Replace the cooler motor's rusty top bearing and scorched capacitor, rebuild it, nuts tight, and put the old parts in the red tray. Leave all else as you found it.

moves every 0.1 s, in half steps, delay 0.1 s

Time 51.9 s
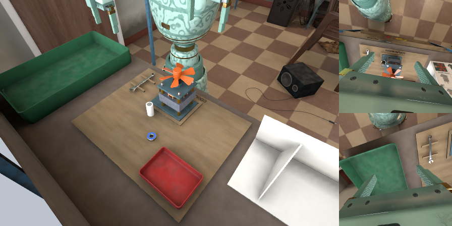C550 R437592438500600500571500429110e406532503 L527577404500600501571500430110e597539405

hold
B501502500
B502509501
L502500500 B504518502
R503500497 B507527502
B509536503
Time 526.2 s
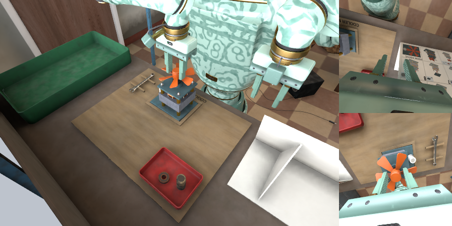C550 R502600371499600500426499567042e448550419 L559595337500600500576500435045e628545319

R496466503
R488462514
R479470528498500500500
R464484547
R449498564
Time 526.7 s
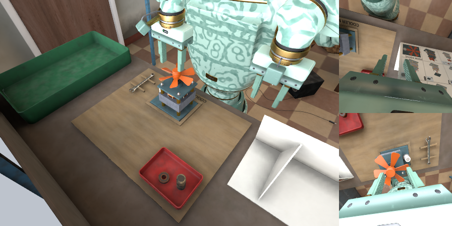C550 R497592377499600499426500567060e444546426 L559595337500600500576500435045e628545319

R439506578
R434506585502500500500
R431506588
R431506590
R431508590502500500500
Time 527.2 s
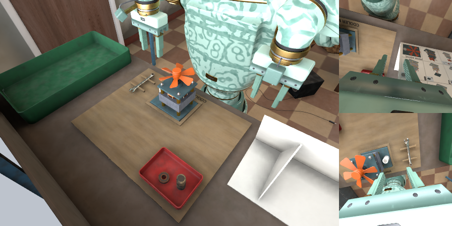C550 R479594399499600499426500567060e432549453 L559595337500600501576500435045e629545320

R431508588
R434506583
R441504576
R456504559
R471504540
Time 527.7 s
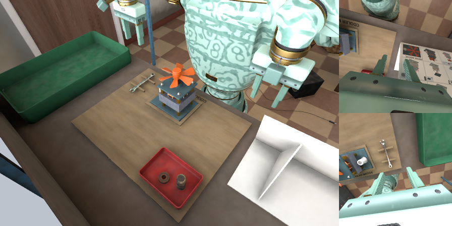C550 R463596420500600499426501567060e431554482 L559595337500600500576500435045e629545319

R485502519
hold
hold
R500498500
hold
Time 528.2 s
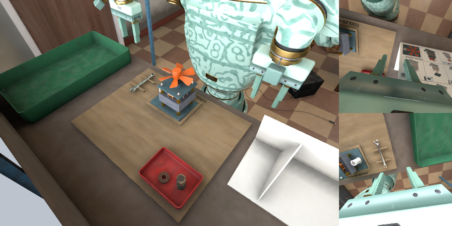C550 R462596421500600500426500567060e432555486 L559596337500600500576500435045e628545319

hold
hold
hold
R500500502
hold
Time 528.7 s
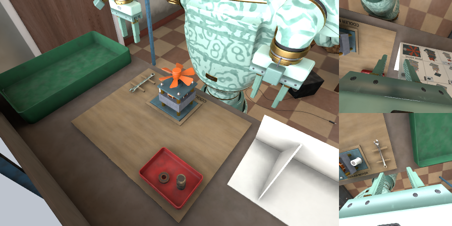C550 R462596421500600500426500567060e432555486 L559595337500600500576500435045e628545319

hold
hold
hold
hold
hold
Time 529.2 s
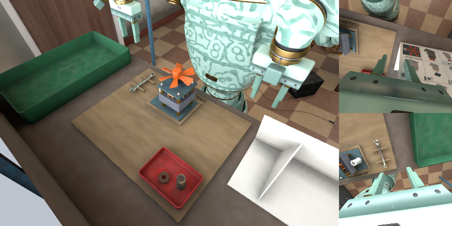C550 R462596422500600500426500567060e432555486 L559595337500600500576500435045e628545319

done
